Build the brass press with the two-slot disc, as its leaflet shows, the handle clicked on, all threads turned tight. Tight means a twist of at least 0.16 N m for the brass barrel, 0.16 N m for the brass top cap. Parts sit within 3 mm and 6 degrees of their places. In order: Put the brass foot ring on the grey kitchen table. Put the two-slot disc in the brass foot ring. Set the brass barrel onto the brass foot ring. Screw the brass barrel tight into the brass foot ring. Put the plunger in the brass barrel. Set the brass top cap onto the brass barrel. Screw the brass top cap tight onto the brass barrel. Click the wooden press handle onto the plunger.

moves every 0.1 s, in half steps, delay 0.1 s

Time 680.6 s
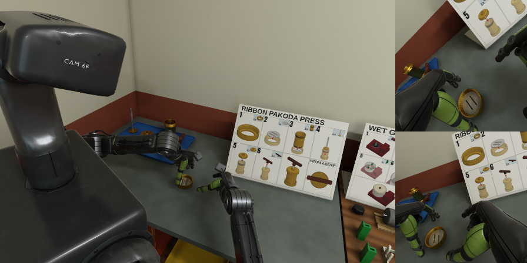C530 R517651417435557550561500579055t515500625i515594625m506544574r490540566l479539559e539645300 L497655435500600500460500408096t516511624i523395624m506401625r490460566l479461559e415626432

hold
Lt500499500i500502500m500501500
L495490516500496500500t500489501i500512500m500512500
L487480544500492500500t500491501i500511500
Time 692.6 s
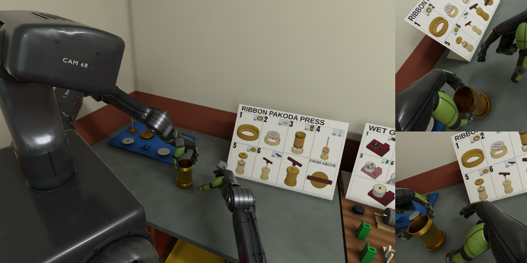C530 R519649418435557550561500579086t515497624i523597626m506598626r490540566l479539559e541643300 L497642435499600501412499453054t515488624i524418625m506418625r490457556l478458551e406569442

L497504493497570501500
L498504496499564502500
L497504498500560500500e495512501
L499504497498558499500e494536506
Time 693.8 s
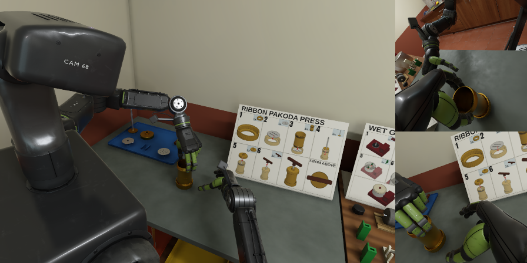C530 R519649418435557550561500579086t515497624i523597626m506598626r490540566l479539559e541643300 L497642435501600501468499595055t516488624i524418625m506419625r490457556l478458551e421585444

L498504499499604502500e603500488
L498504499502604501500
L498504499502604501500e588494478
L498504499501606503500
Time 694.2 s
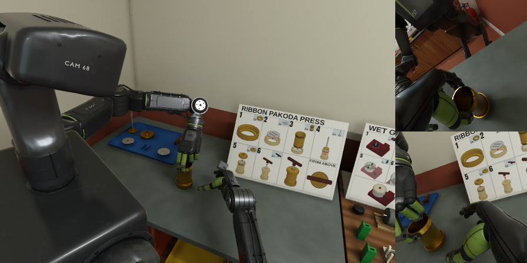C530 R519649418435557550561500579086t515497624i523597626m506598626r490540566l479539559e541643300 L497642434502600500544499590055t515488624i523418625m506419625r490457556l478458551e440585441

Re501498498 L498504499501604503500e566482477
L498502499500604500500t500472494e547470480
L498502499500604500500e542462481
L498502499501576503500e528466484
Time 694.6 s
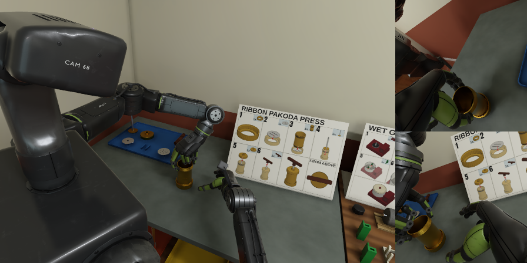C530 R519649418435557550561500579086t515497624i523597626m506598626r490540566l479539559e541643300 L497642434502600499595498532055t515488624i523418625m506419625r490457556l478458551e450579436

L498502499502534501500
L498502499500510500500
hold
Lt502473495
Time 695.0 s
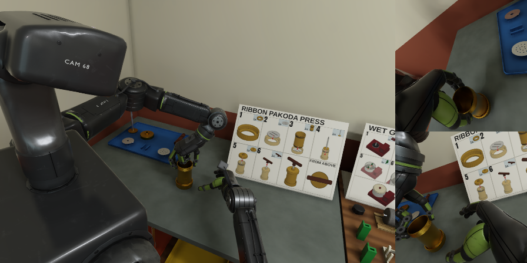C530 R519649418435557550561500579086t515497624i523597626m506598626r490540566l479539559e541643300 L497643434501600499599499516055t514488624i524418625m506418625r490457556l478458551e451576436

L499504497t501487499i499507500m500506499
Lt500501500i500499500m500500501
Lt500502500i500498500m500498500
Lt500504500i500496500m500496500
Lt501512500i500489500m500489500r500502502l500501502
Lt501510500i500489500m500489500r500501504l500501503
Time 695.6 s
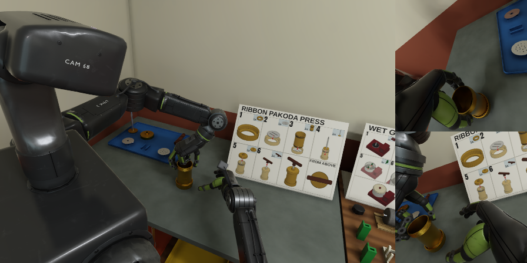C530 R519649418435557550561500579086t515497624i523597626m506598626r490540566l479539559e541643300 L497643434501600499599499516065t514493624i524413626m506413625r490457556l478459551e452577435

Lt501506500i500495500m500495500r500503505l501502506
Lr500501506l500500504
Lt500499500i500502500l500500502
Lr500500504l500500502
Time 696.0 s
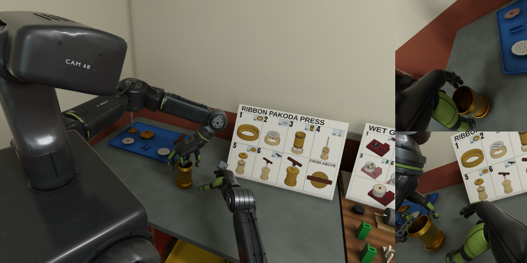C530 R519649418435557550561500579086t515497624i523597626m506598626r490540566l479539559e541643300 L497643434501600499599499517077t515499624i524407626m506408625r490460563l478460556e452577436

Lt500499500
Lr500500502
L499494497502472501500r500500502l501500502
L499490495502430501500
L497490493501404503500e478508510
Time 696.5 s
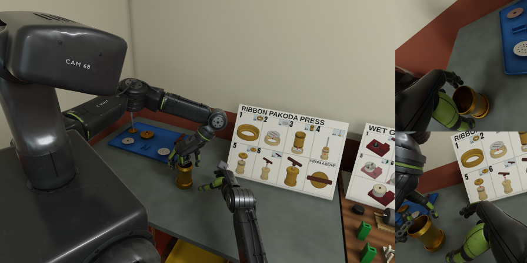C530 R519649418435557550561500579086t515497624i523597626m506598626r490540566l479539559e541643300 L497643434501600500595499532076t515499624i524408626m506408625r490460566l479460558e450578436

L498496496499398502500l500501501e466506514
L498498499500398500500
L497498498501398498500
L498498496501398498500e421500522
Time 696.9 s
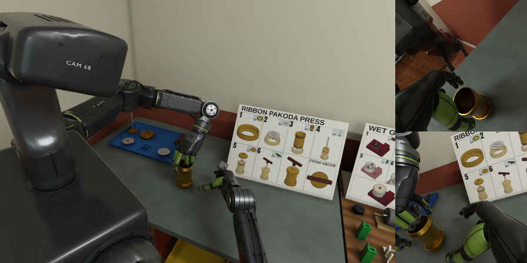C530 R519649418435557550561500579086t515497624i523597626m506598626r490540566l479539559e541643300 L497642434500600500545500589076t515499624i524408626m506408625r490460566l479461560e439580441

L499498497500398500500
L499496497500398500500
L498498496501396498500e403494509
L499498497501396498500
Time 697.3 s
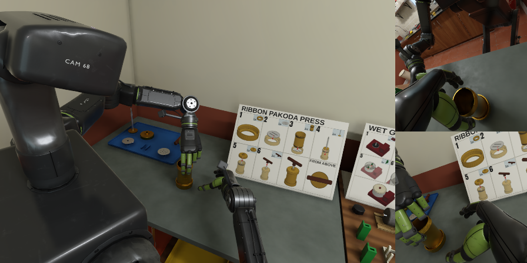C530 R519649418435557550561500579086t515497624i523597626m506598626r490540566l479539559e541643300 L497642434499600500469499595076t515499624i524408626m506408625r490460566l479461560e420578444

L499498497501398498500e416480496
L500498496501408498500
L500496496501420498500
L499496497501428498500e468466490
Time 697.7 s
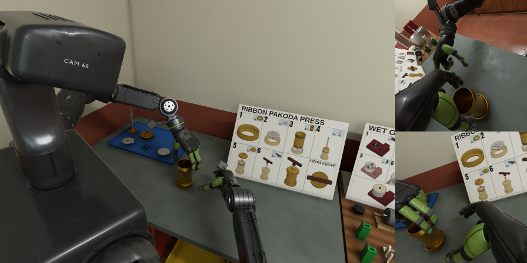C530 R519649418435557550561500579086t515497624i523597626m506598626r490540566l479539559e541643300 L497642434499600500413499550076t515499624i524408626m506408625r490460566l479461560e405574442

L499496497501436498500
L499498495500442500500
L500498493500444500500e492492498
L500498496500444500500e496518502
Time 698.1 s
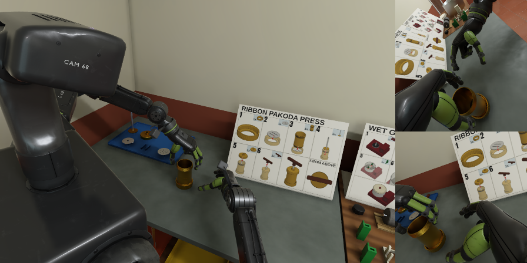C530 R519649418435557550561500579086t515497624i523597626m506598626r490540566l479539559e541643300 L497642434500600500400500504076t515499624i524408626m506408625r490460566l479461560e402568441

L499498497502436501500e499534506
L501496498502428501500e511544509
L501496498501420498500e527544509
L501496498501408498500
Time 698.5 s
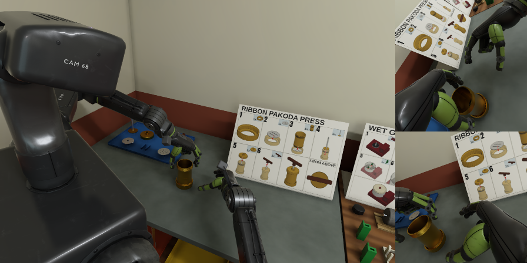C530 R519649418435557550561500579086t515497624i523597626m506598626r490540566l479539559e541643300 L497642434500600500410499455076t515499624i524408626m506408625r490460566l479461560e404576442

L501498498502400501500
L502498497502398501500
L502498497501396503500e610492496
L501498498501396503500e611488487
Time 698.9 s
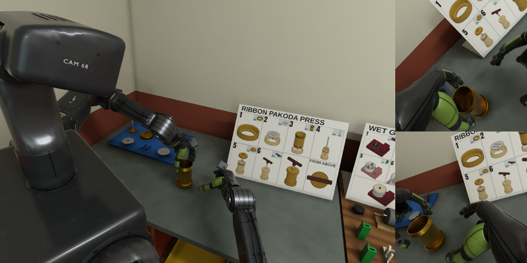C530 R519649418435557550561500579086t515497624i523597626m506598626r490540566l479539559e541643300 L497642434501600499465500406076t515499624i524408626m506408625r490460566l479461560e423577443

L499498497501396503500e599494483
L498498496501396503500e594480475
L498498496501398503500e584454469
L499496497501398503500e576448464
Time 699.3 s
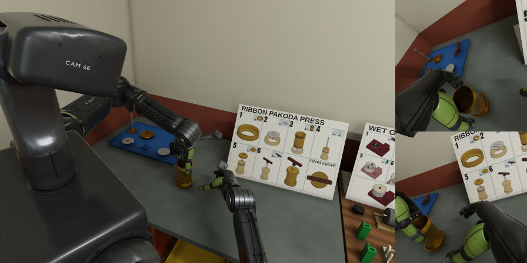C530 R519649418435557550561500579086t515497624i523597626m506598626r490540566l479539559e541643300 L497642434501600500542499409076t515499624i524408626m506408625r490460566l479461560e443572439

L499496497501410503500e558468470
L499496497501448503500
L498496499500484500500
hold
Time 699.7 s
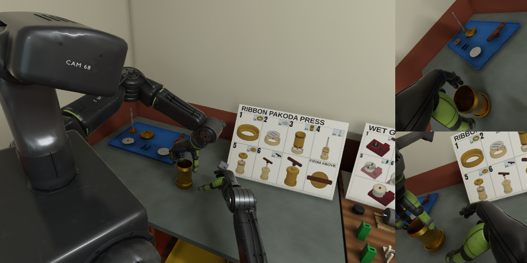C530 R519649418435557550561500579086t515497624i523597626m506598626r490540566l479539559e541643300 L497642434500600500582501442076t515499624i524408626m506408625r490460566l479461560e450568435

L498498499
hold
hold
hold
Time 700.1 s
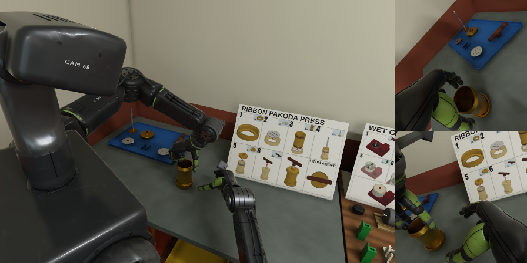C530 R519649418435557550561500579086t515497624i523597626m506598626r490540566l479539559e541643300 L497642434500600500582500442076t515499624i524408626m506408625r490460566l479461560e450568435

L498498499
hold
L498498499
hold
Lt500497500i500502500m500502500
Lt500494500i500504500m500505500
Lt500494500i500504500
Lt500494500i500504500m500505500
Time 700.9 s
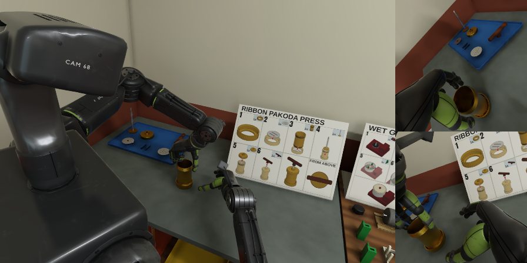C530 R519649418435557550561500579086t515497624i523597626m506598626r490540566l479539559e541643300 L497642434500600500581500442067t515494624i524411626m506412625r490460566l479461560e450568435

Lt500495500i500504500m500505500
Lt500495500i500504500m500505500
Lt500495500i500505500m500505500
Lt500496500i500505500m500501500
Lt500498500i500501500m500501500
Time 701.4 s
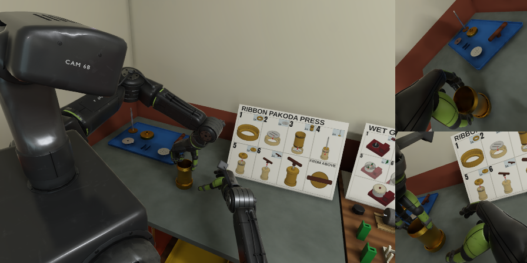C530 R519649418435557550561500579086t515497624i523597626m506598626r490540566l479539559e541643300 L497642434500600500582500442058t515489624i524416626m506416626r490460566l479461560e450568435

Lt501487499i499505500m500506499r500500498l500499498
Lt502477496i499510499m500512497r500500497l501500497
Lt502472495i499513499m500514497l501499497
Li499513499r500500497l501499497
L498498499t502472495i499515499m500515497r500500497
Lr500500497l500500498
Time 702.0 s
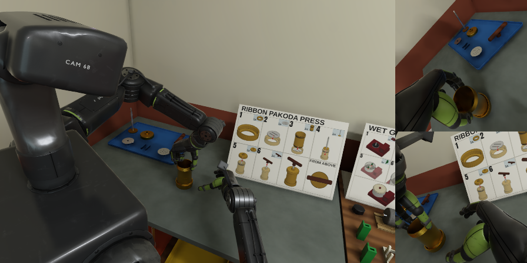C530 R519649418435557550561500579086t515497624i523597626m506598626r490540566l479539559e541643300 L497642434500600500581500442055t515487624i524417625m506418625r490460563l479460556e450568435

Lr500500497l500500498
hold
Li499514498r500499497l500499498
hold
L498502499500530500500
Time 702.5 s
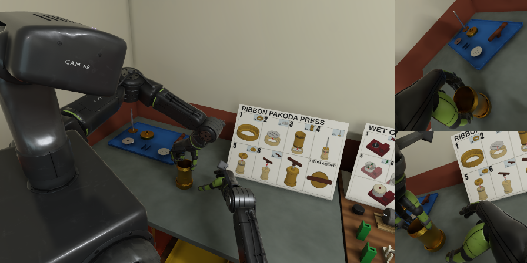C530 R519649418435557550561500579086t515497624i523597626m506598626r490540566l479539559e541643300 L497642434500600500582500442054t515487624i524417625m506418625r490459558l479459553e450568435

L498506499500574500500r500499498l500499498
L499506497500598500500e461480511
L499506497500602500500
L501506498497604501500r499499499e433486518
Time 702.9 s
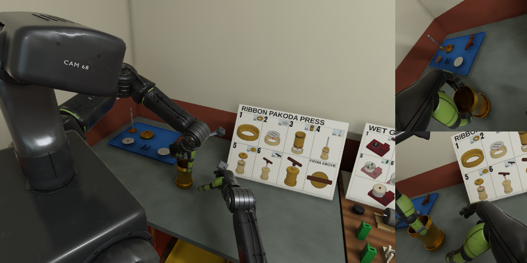C530 R519649418435557550561500579086t515497624i523597626m506598626r490540566l479539559e541643300 L497642434500600501530500405054t514487624i524417625m506418625r490458556l478458551e441564437

L499506497497604501500
L500508496498604499500
L501506494498604499500e394530520
L500506493498606499500e388546514
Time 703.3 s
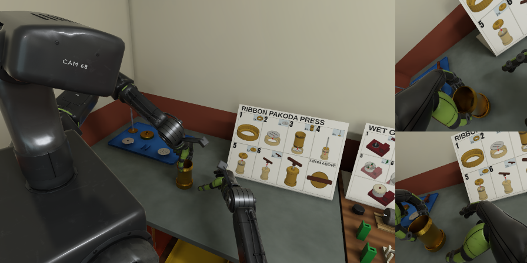C530 R519649418435557550561500579086t515497624i523597626m506598626r490540566l479539559e541643300 L497642434500600500454500411054t513487624i524417625m506418625r490458556l478458551e421565442

L499508495500606500500t505471494r500499500
L499506495500594500500
L497508493497580501500
L497508493497572501500
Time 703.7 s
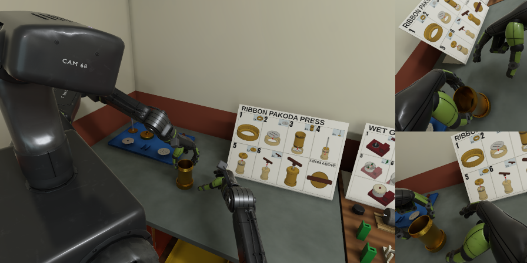C530 R519649418435557550561500579086t515497624i523597626m506598626r490540566l479539559e541643300 L497642435500600501407500462054t514487624i524417625m506418625r490457556l478458551e404569442

L497508493498566499500
L497508493498560499500
L497508493497556501500e498524503
L497508493499556502500e500546507
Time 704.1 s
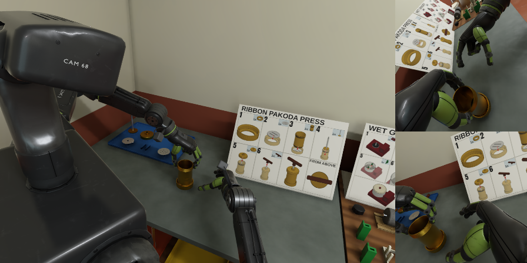C530 R519649418435557550561500579086t515497624i523597626m506598626r490540566l479539559e541643300 L497642434500600501400500508054t515487624i524417625m506418625r490457556l478458551e402571441

L496508495499564502500e506558509
L497506493499572502500e518560509
L496506495497578501500e536558510
L496508495497590501500
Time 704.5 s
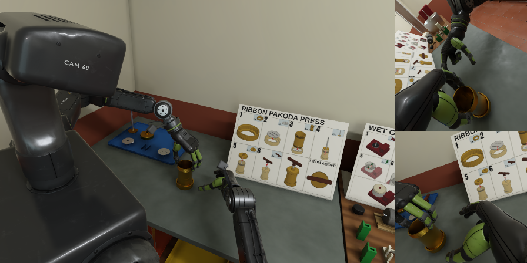C530 R519649418435557550561500579086t515497624i523597626m506598626r490540566l479539559e541643300 L498642434501600501417500556054t515487624i524417625m506418625r490457556l478458551e406583443

L496508495499600502500
L496508495499604502500
L495506497499604502500e598510496
L495506497499604502500
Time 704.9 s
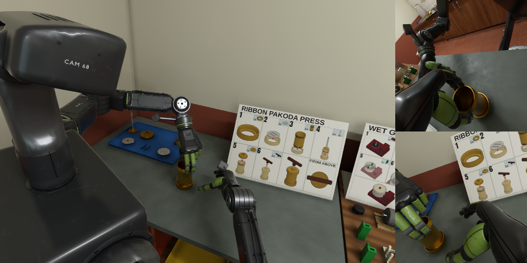C530 R519649418435557550561500579086t515497624i523597626m506598626r490540566l479539559e541643300 L498643434501600500479500598054t516486624i524417625m506418625r490457556l478458551e424586444

L496506500501604503500e601494484
L496506500501604503500
L496506500501606503500e584492476
L497506501501604503500e571484475
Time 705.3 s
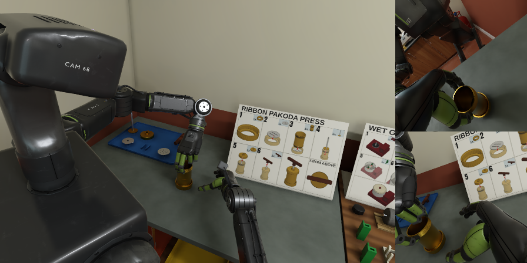C530 R519649418435557550561500579086t515497624i523597626m506598626r490540566l479539559e541644300 L497643433501600500555499584054t516486624i524416625m506418625r490457556l478458551e442584440

L496506502501604503500e554476477
L496506502500604500500t501472494i499515499e547464480
L497506501499592502500e529464483
L499506502501552503500
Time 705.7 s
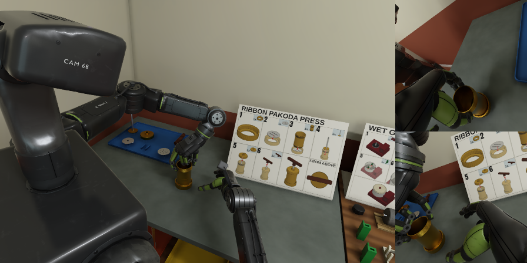C530 R519649418435557550561500579086t515497624i523597626m506598626r490540566l479539559e541643300 L497643433501600499597499524054t515486624i524416625m506418625r490457556l478458551e451577436

L499506502502516501500
hold
hold
Lt502482497i499510499m500510498
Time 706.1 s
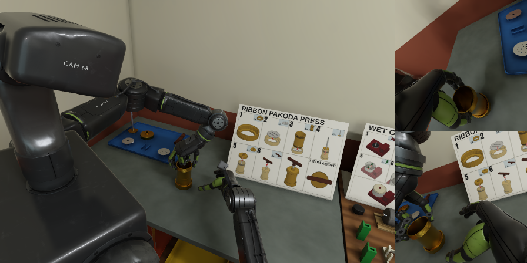C530 R519649418435557550561500579086t515497624i523597626m506598626r490540566l479539559e541643300 L497643434500600500599500517054t514486624i524416625m506417625r490457556l478458551e452576435

Lt501496500i500502500m500503500
Lt500502500i500498500m500499500
Lt500504500i500497500m500497500
Lt501508500i500494500m500494500r500500501l500500501
Lt501513500i500489500m500489500r500503503l500502504
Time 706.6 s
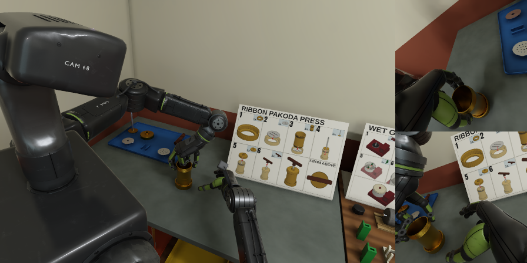C530 R519649418435557550561500579086t515497624i523597626m506598626r490540566l479539559e541643300 L497644434500600500599500517062t514490624i524412625m506413625r490457556l478458551e452577435

Lt501509500i500493500m501491500r500502506l500501503
Lt500504500i500499500m501498500r500501504l501502505
Li500503500r500500503l500500503
Lr500500502l500500503
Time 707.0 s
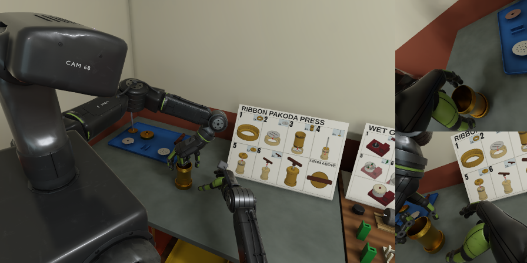C530 R519649418435557550561500579086t515497624i523597626m506598626r490540566l479539559e541643300 L497644434500600500599500517077t515499624i524407625m506407625r490459561l478460556e452577435

Lr500500502l500500502
Lr500500502
L498496496500488500500r500500502l501500501
L496492495500448500500r500500502l501500501
L494490494500412500500e477508512
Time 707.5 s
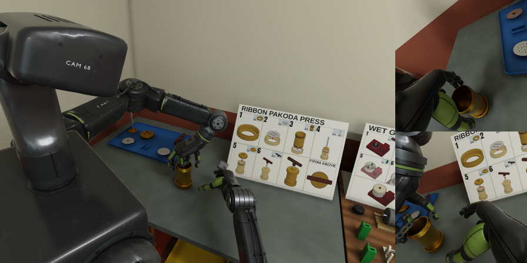C530 R519649418435557550561500579086t515497624i523597626m506598626r490540566l479539559e541643300 L497643434500600500597500526076t515499624i524408625m507408625r490459564l478460558e451578436

L496492495500400500500r500500501
L497496498500398500500r500501501l500501501
L497500498500398500500e438508521
L498498499500398500500
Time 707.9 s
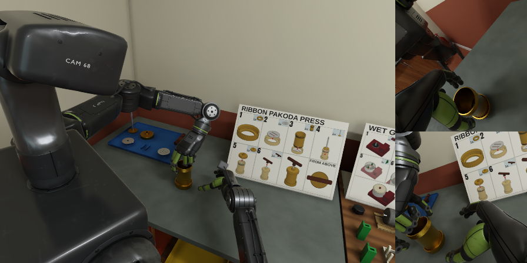C530 R519649418435557550561500579086t515497624i523597626m506598626r490540566l479539559e541643300 L496643433500600500552500585076t515499624i524408625m507408625r490460566l479461559e440579440

L499496497501396498500
L498496496501396498500e408498517
L498498496500398500500
L499498497501398498500e409488503
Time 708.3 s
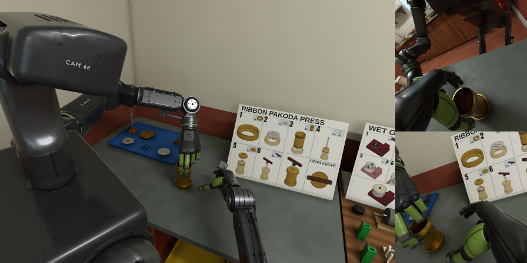C530 R519649418435557550561500579086t515497624i523597626m506598626r490540566l479539559e541643300 L496642433499600500476500597076t515499624i524408625m507408625r490460566l479461560e421579444

L499498497501398498500
L500496496501402498500e425476492
L500496496501414498500
L500496496501426498500e468464490
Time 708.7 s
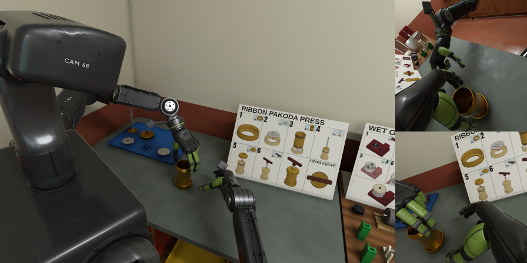C530 R519650418435557550561500579086t515497624i523597626m506598626r490540566l479539559e541643300 L496643434499600500416499554076t515499624i524408625m507408625r490460566l479461560e405574442

L500498496501432498500
L500498496500440500500
L499498495500444500500e490492497
L499498495502444501500e487518502
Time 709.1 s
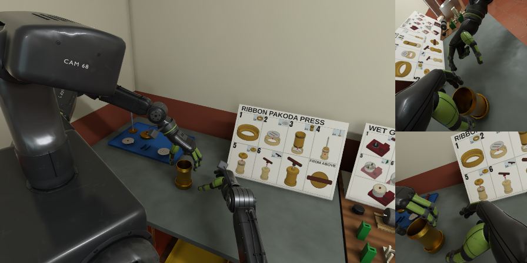C530 R519649418435557550561500579086t515497624i523597626m506598626r490540566l479539559e541643300 L496643433500600500400500509076t515499624i524408625m507408625r490460566l479461560e402568441

L499498497502440501500e497536505
L501496498500430500500e505542508
L503496499501424498500e523544509
L503496499503414499500
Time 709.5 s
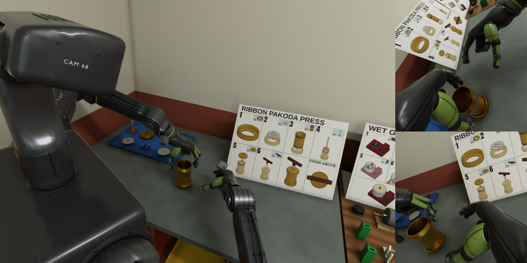C530 R519649418435557550561500579086t515497624i523597626m506598626r490540566l479539559e541643300 L496643433500600499408499460076t515499624i524408625m507408625r490460566l479461560e402577442

L502498497502404501500
L502498497502398501500
L501498498502396501500e605498500
L499498497502396501500e605490493
